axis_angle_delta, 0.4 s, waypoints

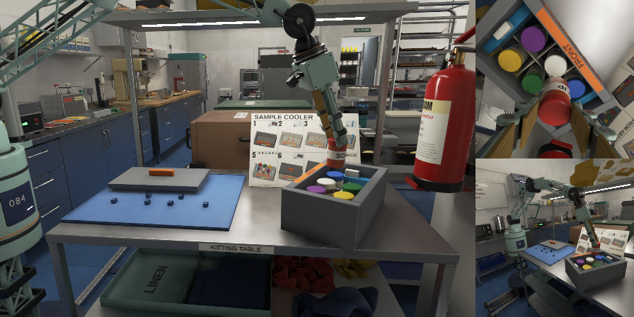R 1168 68 1105, 36 10 -93, -25 97 1, 53. Base. Camera 988 -861 1302, -12 95 -28, 99 12 -2

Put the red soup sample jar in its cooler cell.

position: 7.5 1.9 -1.5; rotation: 0.00 -0.15 -0.99 13.2; gripper: 4.4
base: 0.0 0.0 0.0
